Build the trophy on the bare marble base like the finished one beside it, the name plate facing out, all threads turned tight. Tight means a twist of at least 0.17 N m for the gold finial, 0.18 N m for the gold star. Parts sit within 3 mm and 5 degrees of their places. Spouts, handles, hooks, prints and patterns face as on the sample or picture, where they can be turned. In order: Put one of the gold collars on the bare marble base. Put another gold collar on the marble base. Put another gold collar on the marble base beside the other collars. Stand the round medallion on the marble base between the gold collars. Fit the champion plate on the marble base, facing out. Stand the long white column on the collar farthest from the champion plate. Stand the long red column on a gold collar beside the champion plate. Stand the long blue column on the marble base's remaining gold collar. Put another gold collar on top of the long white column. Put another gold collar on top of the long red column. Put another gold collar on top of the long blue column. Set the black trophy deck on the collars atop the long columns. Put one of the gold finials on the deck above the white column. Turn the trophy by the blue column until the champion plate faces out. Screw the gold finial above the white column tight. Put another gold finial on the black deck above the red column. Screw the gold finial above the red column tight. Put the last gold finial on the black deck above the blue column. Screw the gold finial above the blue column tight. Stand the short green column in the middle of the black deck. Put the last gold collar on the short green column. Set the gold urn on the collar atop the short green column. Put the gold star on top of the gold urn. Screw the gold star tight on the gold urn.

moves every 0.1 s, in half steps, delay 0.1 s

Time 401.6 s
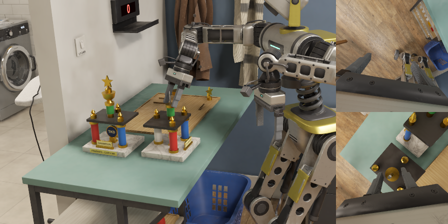C519 R494648692463590478449500586049e523599775 L570641596500600500473500596110e637596571

R500460502
R501434512
R501416531e512456524
R502424555
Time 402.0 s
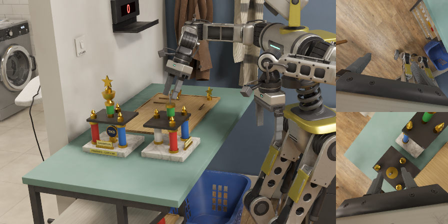C519 R495638693463590478449500586049e523595776 L570641596500600500473500596110e637596571

R502454582502500498500
R502486600
R504510606502500498500
R503524604
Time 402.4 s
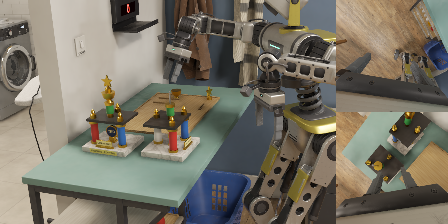C519 R495630712464591478449500586049e530591790 L570641596500600500473500596110e637596571

R503528602502500498500
R503528604
R503528604
R503528604502500498500
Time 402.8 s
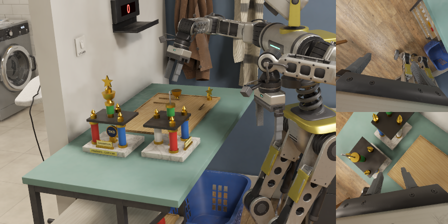C519 R496636734465591479449500586049e545595808 L570641596500600500473500596110e637596571

R505528601
R503528604
R503528604502500500500
R503528604502500498500
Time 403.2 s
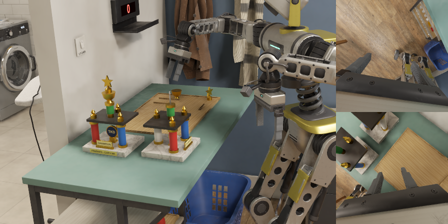C519 R497642757466592479448500586049e563597819 L570641596500600500473500596110e637596571

R503528604502500498500
R503528604502500498516e559502517
R503528604e552504513
R503526604502500500500e545504510
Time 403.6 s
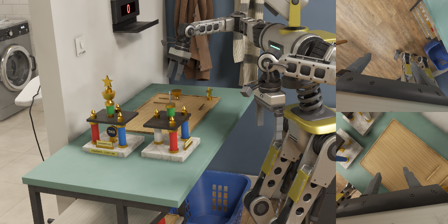C519 R498648780468593480448501586066e578597824 L570641596500600500473500596110e637596571

R503526604e537500508
R503528602502500500500e528500504
R503528602502500498500e517500502
R505528603e511502502
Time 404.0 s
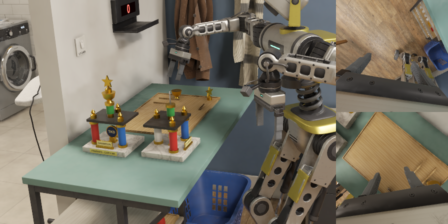C519 R498654802468593481448500586065e586598825 L570641596500600500473500596110e636596571

R505528603502500500500e504502501
R503526604502500500500e496502501
R503526604502500498500e485502499
R503528604e477502497
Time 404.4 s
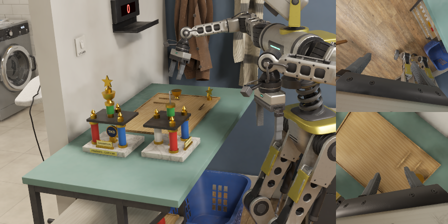C519 R499660825469593481448500586065e587598825 L570641596500600500473500596110e637596571

R503528602504500499500e468502493
R502536590504500499500e461504492
R502548569
R502550545
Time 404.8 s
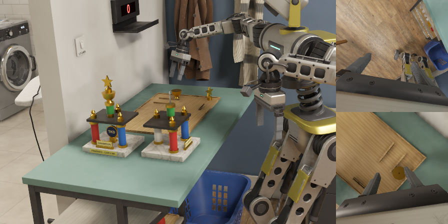C519 R500667845471594482448500586065e580599825 L570641596500600500473500596110e636596571

R501544522
R500534508
R500524502
R502516500
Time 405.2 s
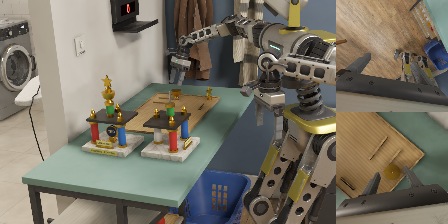C519 R500676850471594482448500586065e574600823 L570641596500600500473500596110e636596571

hold
hold
hold
R500514498
R502530498500500498500
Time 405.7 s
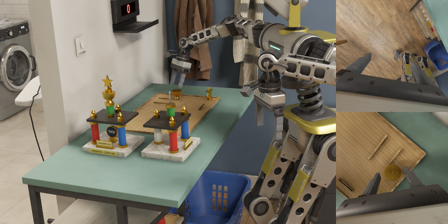C519 R500677849470594483448500586065e573600823 L570641596500600500473500596110e636596571

R500534498
R500528500
R500522500
R502516500
